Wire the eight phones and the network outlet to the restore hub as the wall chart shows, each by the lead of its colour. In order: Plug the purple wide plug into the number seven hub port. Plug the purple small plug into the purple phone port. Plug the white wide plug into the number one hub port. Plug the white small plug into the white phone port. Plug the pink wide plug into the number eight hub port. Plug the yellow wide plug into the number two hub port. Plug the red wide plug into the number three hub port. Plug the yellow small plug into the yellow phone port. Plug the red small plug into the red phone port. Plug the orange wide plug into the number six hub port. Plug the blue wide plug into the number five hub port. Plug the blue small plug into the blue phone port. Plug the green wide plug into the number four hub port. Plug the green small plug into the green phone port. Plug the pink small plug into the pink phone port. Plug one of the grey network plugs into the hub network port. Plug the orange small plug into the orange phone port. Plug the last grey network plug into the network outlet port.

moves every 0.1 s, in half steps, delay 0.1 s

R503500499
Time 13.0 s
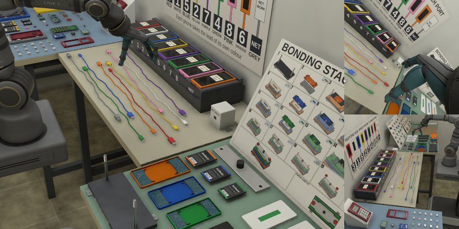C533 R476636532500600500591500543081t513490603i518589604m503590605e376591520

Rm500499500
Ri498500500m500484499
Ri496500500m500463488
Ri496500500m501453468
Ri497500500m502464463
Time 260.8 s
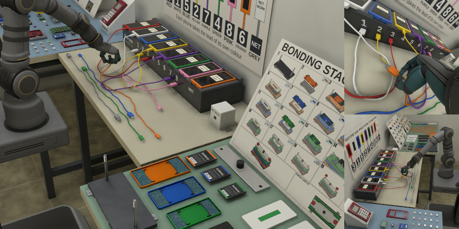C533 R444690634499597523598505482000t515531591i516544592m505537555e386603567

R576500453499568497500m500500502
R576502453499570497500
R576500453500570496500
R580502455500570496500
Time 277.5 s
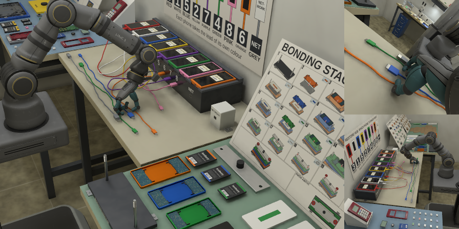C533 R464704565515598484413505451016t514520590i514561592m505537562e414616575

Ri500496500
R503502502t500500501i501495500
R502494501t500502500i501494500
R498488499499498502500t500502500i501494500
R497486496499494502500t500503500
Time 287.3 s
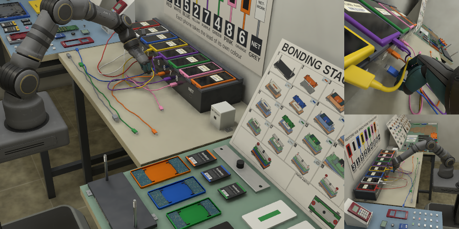C533 R477697630520597511548500412000t515530591i516542592m505538553e406620592

R516498504497500505500
R513498505
R511498504
hold
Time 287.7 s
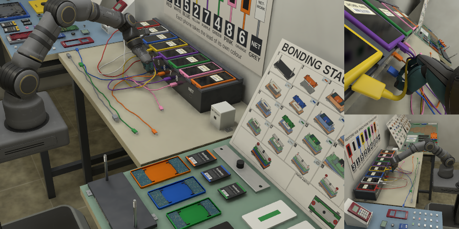C533 R479697631517598509548500412000t515530591i516542592m505538553e408623594

hold
Rt501513493i502487491
Rt502515491i503486489
Rt502517489i503484487
R503498502t503520487i504482484
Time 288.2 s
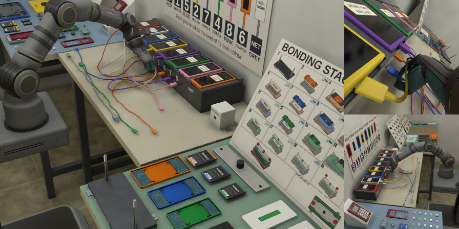C533 R480697631517598509548500412000t515530591i516542592m505538553e408624594

R504496505501500498500t503521486i505481483
R505492507503500495500
R507492508504500493500
R510494510504498493500
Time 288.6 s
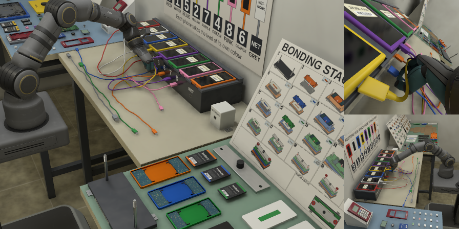C533 R480696632519598510548500412000t515531591i516542592m505538553e408623594

R516496513
R518498512502498497500
R522496514
R520498513
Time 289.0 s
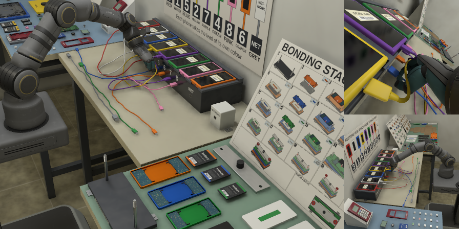C533 R481696633521597511548500412000t515531591i516542592m505538553e408624595

hold
hold
R511500509
R507500504
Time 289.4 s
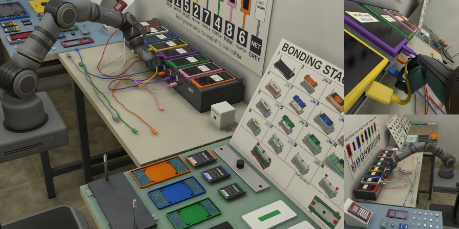C533 R482696633522597512548500412000t513531591i516543592m505538553e408625595

R504500500
R503500499
hold
R504498500499500502500
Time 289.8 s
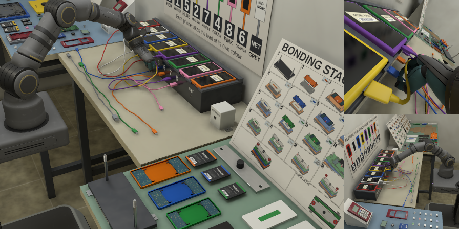C533 R482696633522597512548500412000t513531591i516542592m505538553e408624594

R504498500
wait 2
R502498501t504519487i504483485m500499501
Rt503509494i502494493m500499504
R499498502t501497499i499508499m500499507
R497496501t501492501i499513500m500499508
R489486496499496502500t501490502i498514501
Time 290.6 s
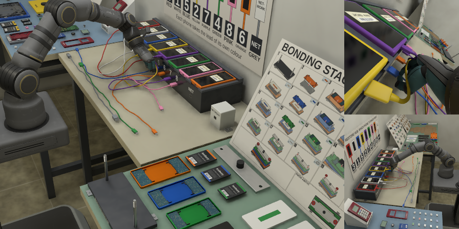C533 R481696633522597512548500412000t514531590i516544591m505537556e408624594

R479472488499490502500t500491501i498512501
R458464477499476502500t500494499
R438462463500462500500t500499499i500504499m500500501
R422462454500452500500t500502499
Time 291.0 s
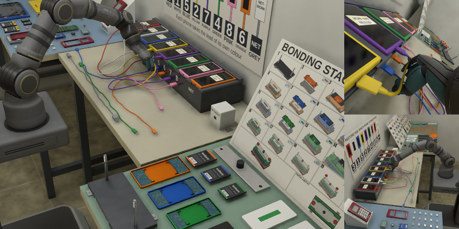C533 R478693632521597513552500415014t514521591i514559592m505536562e405619591

R419464453500450500500t500503500i500498500
R428470457499454502500i500496500
R442476465499464502500
R464486478499476502500i500497500
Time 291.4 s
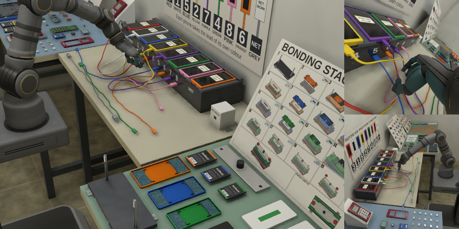C533 R465687625517597518574500433012t514523590i514558591m505536562e392607576

R483492489
hold
hold
hold
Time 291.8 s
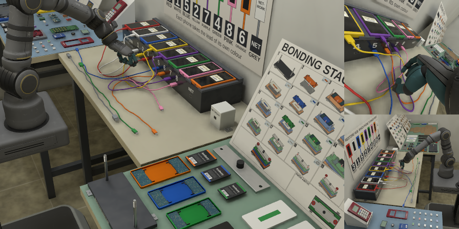C533 R460685622514597520581500441010t514523590i514556591m505536562e388604570

B502504500
B508514500
B517528500
B523539500
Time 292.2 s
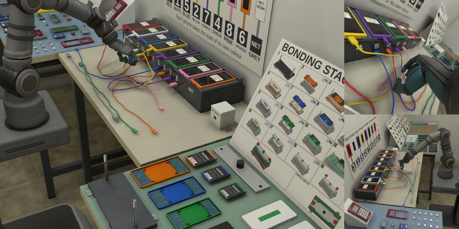C533 R460684625514597520581500441010t514523590i514556591m505536562e388604573

B525543500
B522538500
B516527500
B507512500
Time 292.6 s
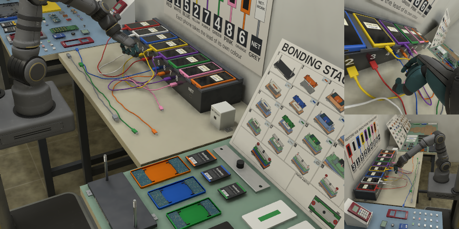C533 R461685647514597519581500441010t514523590i514556591m505536562e389604595

R501498494
hold
hold
hold
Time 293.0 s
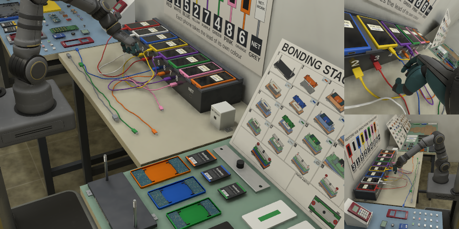C533 R461685646514597520581500441010t514523590i514556591m505536562e389604595

hold
hold
R475502516500486500500
R448504535499472502500
R419508556501458503500
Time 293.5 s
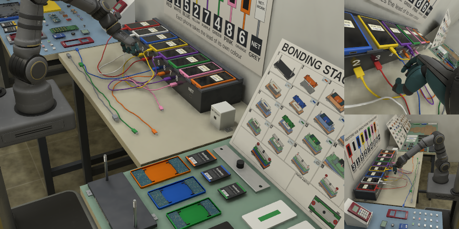C533 R460685647514597520582500442010t514523590i514556591m505536562e389604595

R404512566500452504500
R398516572500450504500
R396520575498448503500
R398522576498448503500
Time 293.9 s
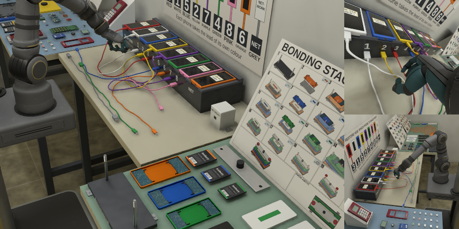C533 R445687658507597522594501465010t514523590i514556591m505536562e385603593

R397524578500448504500
R398524576500450504500
R397524578501450503500
R397524578499450502500
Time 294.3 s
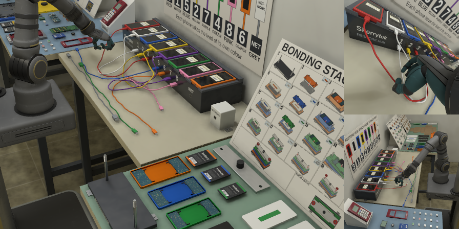C533 R424691672497598522600503499010t514523590i514556591m505536562e383603596

R397524578498450503500
R398522576498454503500
R402518574498458503500
R417512563501468503500
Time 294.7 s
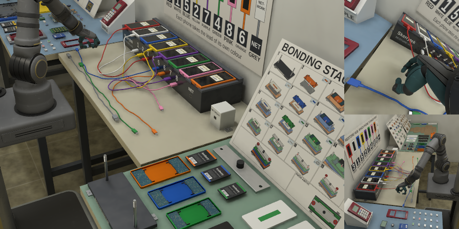C533 R408695684491598519597504524010t514523590i514556591m505536562e383605601

R436506549502478501500
R461502529502488501500
R481500514
hold
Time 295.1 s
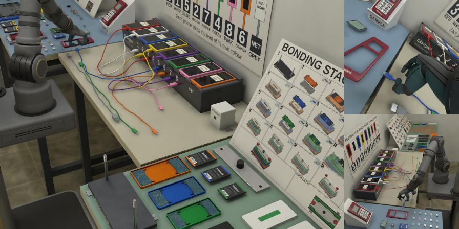C533 R396697693488598517592505539010t514523590i514556591m505536562e383607607

hold
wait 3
R502498497
R503498495
hold
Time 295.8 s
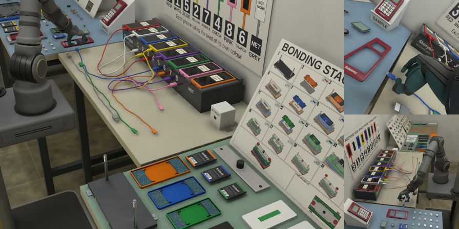C533 R395697694487598517592505539010t514523590i514556591m505536562e383607607

hold
hold
hold
R504520497t500499500
R505540496500498500500t500504498i501495498m500500499
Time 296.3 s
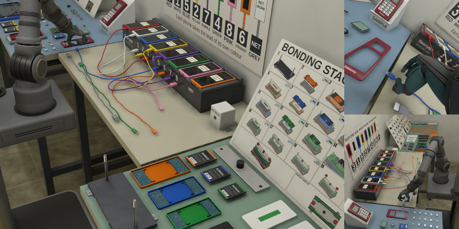C533 R395697693487598517592505539010t514523590i514556591m505536562e383607607

R505546496t500501500i500498500m500501500
R501534498t501504499i501496499m500500499
R501520498t501511496i502490496m500500498
R501510498t500501500i500499500m500500501
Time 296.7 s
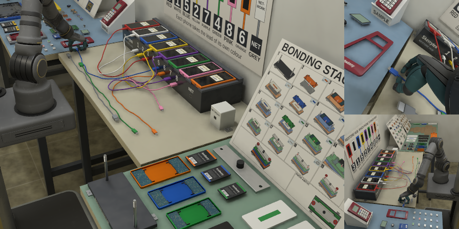C533 R395704693487598517591505540006t515526590i515552591m505537562e383609610

R503504499t500497502i499504502m500500501
hold
hold
Ri499504502
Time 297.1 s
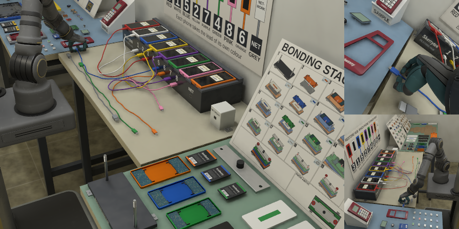C533 R395704693487598517591505540005t515527590i515552590m505536562e383609611

Rt499497501i499504502
Rt500502501i500500502
Rt500504500i500497501
R501500498i500496501
Rt500504500i501496501
Ri501496500
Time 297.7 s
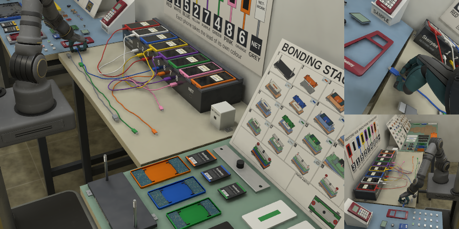C533 R395704693487598517592505540001t515529590i515550591m505536562e383609611

Rt500503500i501495500
Rt500503500i500495500
Rt500503500i499500500
Rt500503498i500496498m500500499
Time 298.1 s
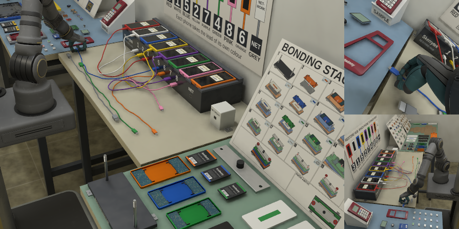C533 R395704693487598517591505540000t515532591i516546592m505536562e383609610

R503502499t500504498
Rm500500498
hold
hold
R503496499m500500499
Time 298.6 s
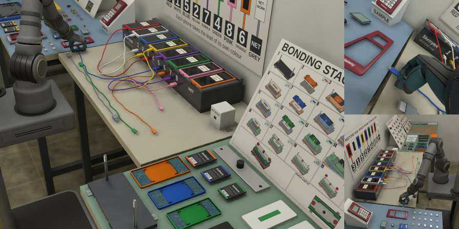C533 R395704693487598517591505540000t515532590i516545591m506537560e383609610

R503490499
R504470497500504500500
R510454494500508500500i501496498
R530452483500526500500m500500499
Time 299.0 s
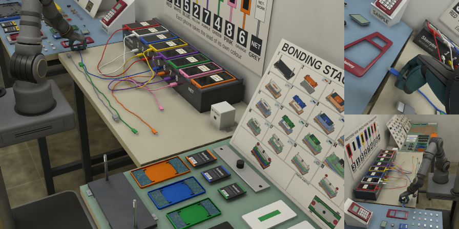C533 R396700693488598517592505538000t515532591i516545592m506537560e383608608

R553466470500546500500
R571474459499560497500m500500499
R579476452499566497500
R581472449499566497500
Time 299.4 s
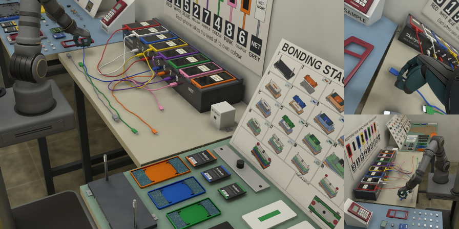C533 R404696688493598520599504514000t515532591i516545592m506537559e383607606

R584468448499568497500m500500499
R584466448499568497500
R584466448497568498500
R583466450497566498500
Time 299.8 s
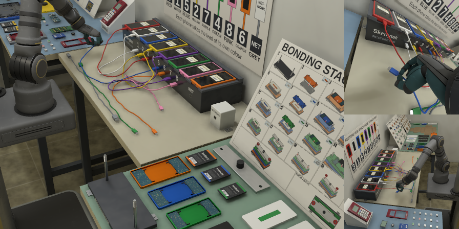C533 R419690680502598521597503474000t515532591i516545592m506537558e384607605

R583466450498566499500
R583466450498566499500
R586468447498566499500
R592468450497566498500
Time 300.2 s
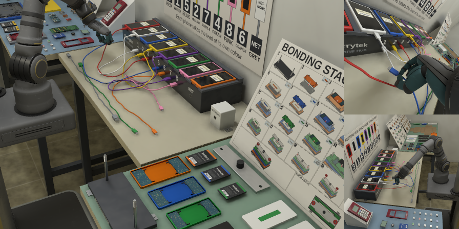C533 R435684670511598516576502435000t515532591i516545592m506537558e388608608

R597470453497564498500
R604482466497552498500
R605496480498536499500
R589510497500520500500
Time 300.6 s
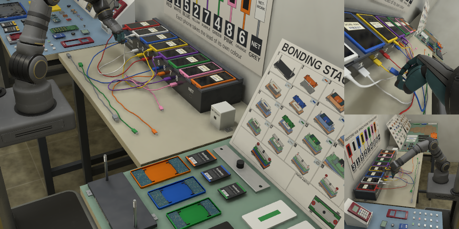C533 R449680664516598510554500416000t515532591i516545592m506537558e393611611

R565516506m500500501
R538514510
R519510506
R508504502
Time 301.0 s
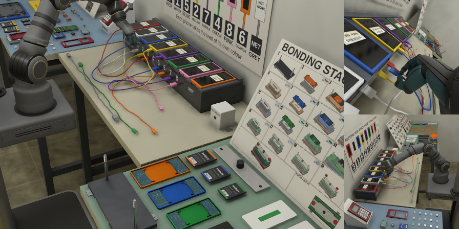C533 R460683665516598509548500412000t515532591i516545592m506537559e399617617

hold
hold
Rm500500499
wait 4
R498500499
hold
hold
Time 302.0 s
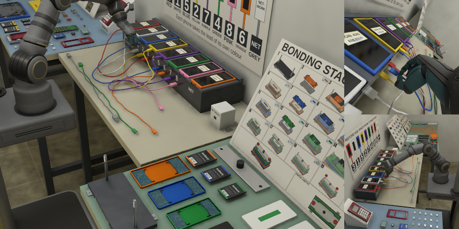C533 R461683665516598509548500412000t515532591i516545592m506537558e399617617

hold
R508494502
R515492506
R517492507500502500500
R515496506
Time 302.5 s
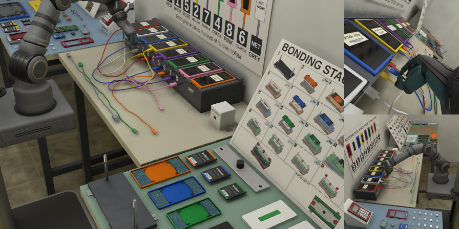C533 R462682666516598509548500412000t515532591i516545592m506537558e400618618

R513498505
R511498504
R508500502
hold
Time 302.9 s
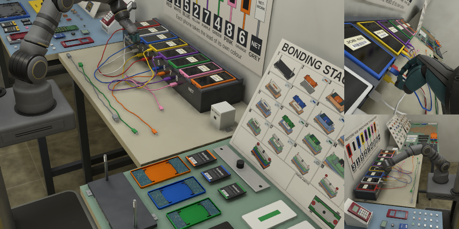C533 R463682667516598509548500412000t514532591i516545592m506537558e401619620

Rt501504498i500495498
Rt501505497
Rt501506497i501494497
hold
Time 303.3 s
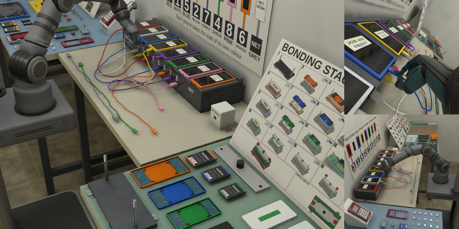C533 R464682667517598509548500412000t514532591i516545592m506537558e401620620

R506500501t502507496i502493496
R510500503t502508496
Rt502509495i501492495
Ri499491494
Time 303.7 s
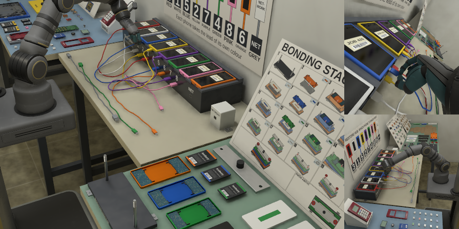C533 R464682667516598509547500412000t514532591i518545592m506537558e401620620

hold
Rt502510494i499490493m500500499
hold
Rt503511494i501489493
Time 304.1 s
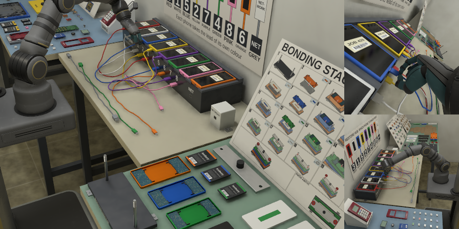C533 R465682668516598509547500412000t513533591i517545592m506537557e402620620

hold
Rt503512493i502488493m500500499
Rt504513492i503488492
R503500504i503487491
R505500507t504514491
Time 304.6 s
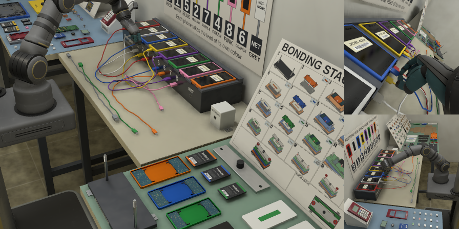C533 R465682668517598509548500412000t513533591i516545592m506537556e401620620

R508500511t504515491i503486491m500501499
R512500511t504515490i503485490
hold
Rt504516489i503484488
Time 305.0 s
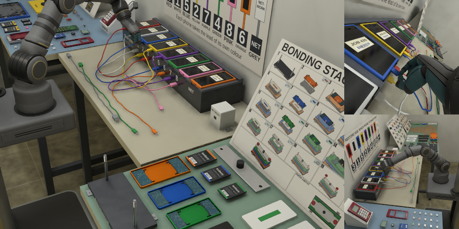C533 R465682669516598509547500412000t513533590i516545592m506537555e402622621

R509500505
R505500503t505517488i504483487m500500499
R504500500
R503500499t505518487i504482486
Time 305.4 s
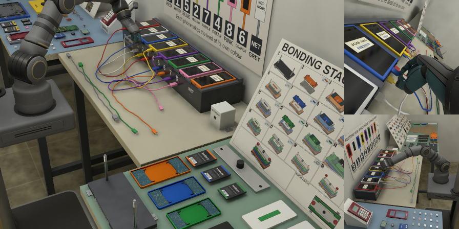C533 R465682669517598509547500412000t513533590i516545592m506538555e402621621

R501500498
Rt505519487m500500499
Rt505520486i505481485
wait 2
Rt504518487i504483486
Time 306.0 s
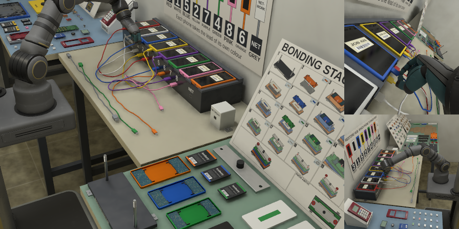C533 R465682669517598509547500412000t513533590i516545592m506538553e402621621

Rt503508494i502493494m500499503
Rt502495499i500506499m499499507
R502500501t501490501i498511500m499500507
Rt501489501i498512500m500500505
Rt500492501i498509500m500500503
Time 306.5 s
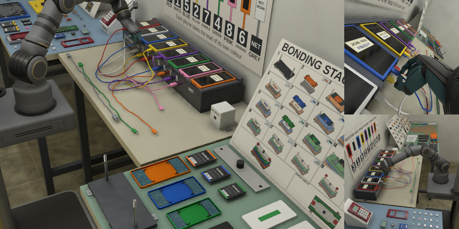C533 R465682669517598509548500412004t514527590i515552591m505537560e402621621

Rt500497500i499503500
Ri500499500
Rt500501500
R499500497i500499500
R497494496
R494482494
